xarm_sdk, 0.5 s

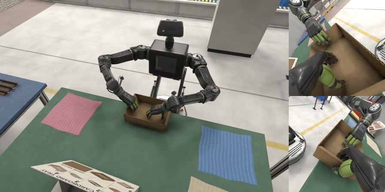R 496 -145 34, 0 -1 -100, 0 100 -1, 24, tips 16 38 123, 21 77 125, 4 77 124, -13 77 122, -28 78 109. L 511 44 17, 0 0 -100, 0 100 0, 67, tips 15 -4 124, 21 -86 125, 4 -87 124, -13 -89 122, -27 -90 109. Base. Camera 1233 220 1014, -64 -23 -73, -32 95 -2
right.set_servo_cartesian([495.8, -145.3, 34.4, -179.4, -0.1, -179.7])
right.set_gripper_position(211)
right.move_thumb(15.6, 38.2, 123.0)
right.move_index(20.9, 76.6, 124.9)
right.move_middle(3.8, 77.4, 124.4)
right.move_ring(-12.5, 77.3, 121.5)
right.move_little(-27.6, 78.1, 109.2)
left.set_servo_cartesian([510.9, 44.4, 16.5, -179.8, 0.3, 179.8])
left.set_gripper_position(596)
left.move_thumb(14.6, -4.3, 124.0)
left.move_index(20.9, -86.5, 124.8)
left.move_middle(3.8, -86.8, 124.4)
left.move_ring(-12.9, -89.1, 121.6)
left.move_little(-27.0, -89.8, 109.0)
base.move(0.0, 0.0, 0.0)

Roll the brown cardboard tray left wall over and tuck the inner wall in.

right.set_servo_cartesian([496.3, -143.8, 34.8, -180.9, -0.2, -179.8])
right.set_gripper_position(31)
right.move_thumb(20.7, 74.1, 103.3)
right.move_index(20.0, 57.5, 120.7)
right.move_middle(3.8, 66.3, 122.0)
right.move_ring(-12.6, 70.5, 120.6)
right.move_little(-27.6, 74.4, 109.2)
left.set_servo_cartesian([510.1, 45.4, 1.9, -180.5, -0.2, 179.7])
left.set_gripper_position(582)
left.move_thumb(14.8, -6.7, 124.3)
left.move_index(20.9, -87.0, 125.6)
left.move_middle(3.9, -87.4, 125.2)
left.move_ring(-12.9, -88.9, 121.6)
left.move_little(-27.2, -91.1, 108.9)
base.move(0.0, -0.1, 0.0)
